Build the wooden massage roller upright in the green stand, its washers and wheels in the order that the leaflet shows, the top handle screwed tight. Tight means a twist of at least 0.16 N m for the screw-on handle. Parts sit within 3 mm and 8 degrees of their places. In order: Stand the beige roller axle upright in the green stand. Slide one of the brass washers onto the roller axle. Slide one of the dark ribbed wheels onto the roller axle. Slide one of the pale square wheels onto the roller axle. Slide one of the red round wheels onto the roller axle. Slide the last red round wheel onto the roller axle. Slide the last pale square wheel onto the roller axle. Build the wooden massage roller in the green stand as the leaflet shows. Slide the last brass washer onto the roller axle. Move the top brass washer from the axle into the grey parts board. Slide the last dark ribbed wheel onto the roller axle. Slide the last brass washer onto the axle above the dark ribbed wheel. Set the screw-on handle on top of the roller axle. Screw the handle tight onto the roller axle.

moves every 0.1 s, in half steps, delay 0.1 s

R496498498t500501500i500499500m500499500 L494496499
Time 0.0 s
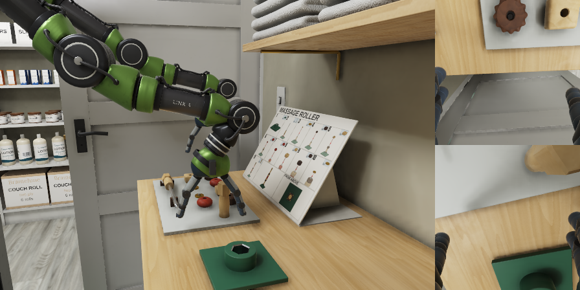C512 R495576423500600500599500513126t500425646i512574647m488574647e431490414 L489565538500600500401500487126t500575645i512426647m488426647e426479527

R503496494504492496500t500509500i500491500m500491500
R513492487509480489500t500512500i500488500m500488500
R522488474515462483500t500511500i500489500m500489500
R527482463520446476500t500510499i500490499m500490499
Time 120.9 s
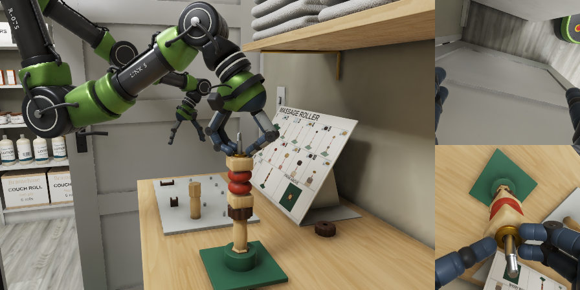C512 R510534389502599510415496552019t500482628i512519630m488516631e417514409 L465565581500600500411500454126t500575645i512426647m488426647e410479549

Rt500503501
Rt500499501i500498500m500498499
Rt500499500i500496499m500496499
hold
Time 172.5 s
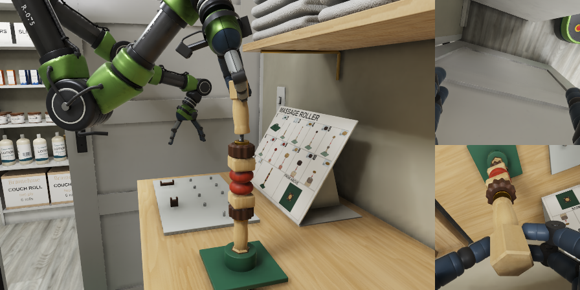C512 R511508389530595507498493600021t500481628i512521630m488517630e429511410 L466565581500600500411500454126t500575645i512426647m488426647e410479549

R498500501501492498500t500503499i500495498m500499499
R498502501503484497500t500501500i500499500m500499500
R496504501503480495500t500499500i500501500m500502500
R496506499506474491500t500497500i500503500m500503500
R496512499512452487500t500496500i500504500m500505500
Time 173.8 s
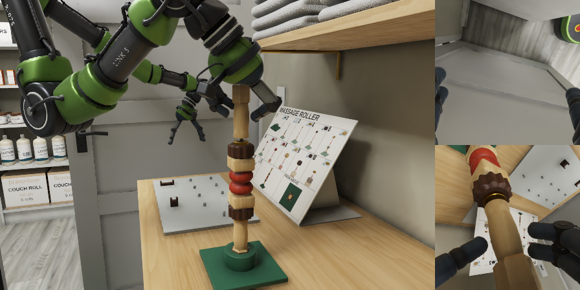C512 R510516391510578562413477543038t500472630i512528631m488527630e423511399 L465565581500600500411500454126t500575645i512426647m488426647e411478549

hold
hold
hold
hold
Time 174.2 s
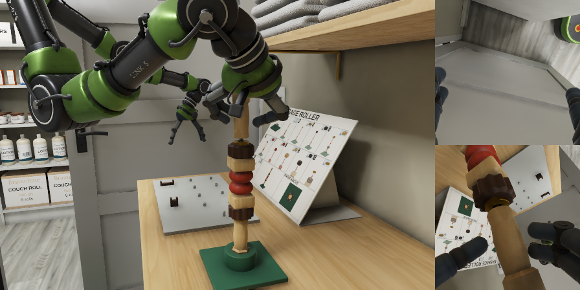C512 R510518390492570571404476514038t500472630i512528631m488527630e429509394 L466565580500600500411500454126t500575645i512426647m488426647e410478549

R497498503500502500500t500504500i500496500m500496501
R498500501500506500500t500505500i500495500
R498500501500508500500t500505500i500495500m500495500
R496498501500512500500t500505500i500495500m500495500
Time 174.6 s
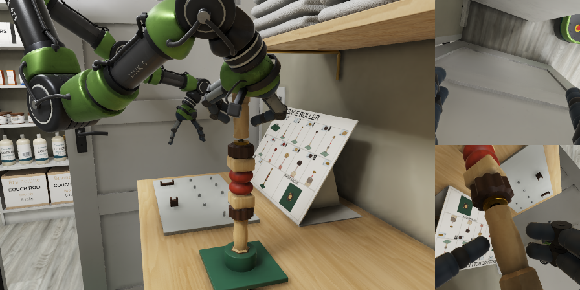C512 R510518391493570571404476515033t500475630i512525631m488525631e428509394 L466565581500600500411500454126t500575645i512426647m488426647e410478549

R496498501500518500500t500505500i500495500m500495500
R496498501500528500500t500505500i500495500m500495500
R495498503499562502500t500500499i500498500m500500499
R495500503499600502500t500503498i500499499m500498498
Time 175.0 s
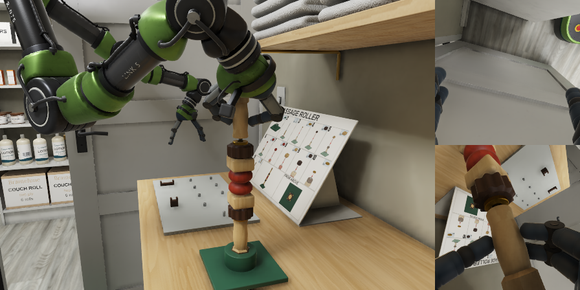C512 R510518391501570571406476525024t500479630i512520631m488520631e425510396 L466565581500600500411500454126t500575645i512426647m488426647e410478549

R495500503499626502500t500506496i500497498m500496497
R495498503498636499500t500508496i500495498m500495498
R495496503498638499500i500495498
R496496501498638499500i500494498
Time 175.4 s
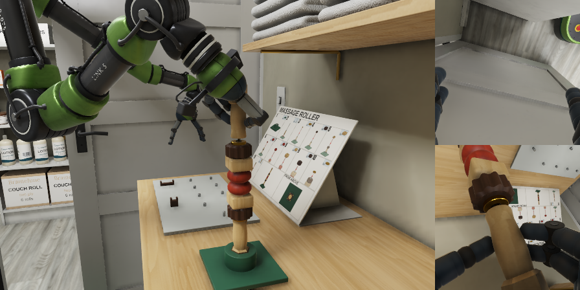C512 R511519391543571556442474577021t500481628i512520630m488518629e409516407 L466565581500600500411500454126t500575645i512426647m488426647e410478549

R498496499499638498500
R501496498497638497500
R501494498497626497500
R498494499498608499500
